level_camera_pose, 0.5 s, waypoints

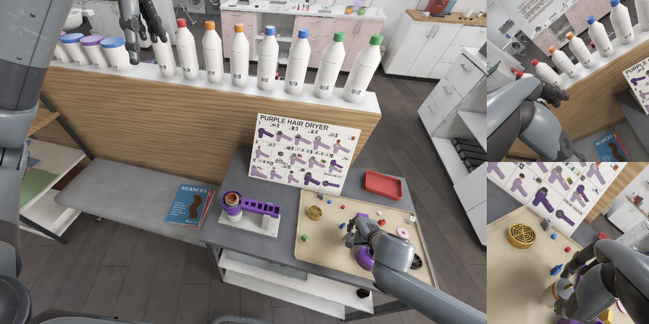R 381 702 277, 0 100 3, 30 -3 95, 16, tips 16 24 123, 25 68 125, 6 44 64, -13 41 58. L -198 154 456, 0 100 0, -10 0 -99, 96, tips 17 13 122, 29 -106 123, 6 -107 125, -18 -107 121. Base. Camera 1625, 0 75 66, 100 0 0
R595676319500600503530497595016t500500500i500500500m500500500r500500500 L451538364500600500490500401096t500500500i500500500m500500500r500500500 B500500500

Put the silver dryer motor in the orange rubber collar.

R595674319500600503530497595000t503518496i499483495m500501499r500501499 L450538364 B500500499
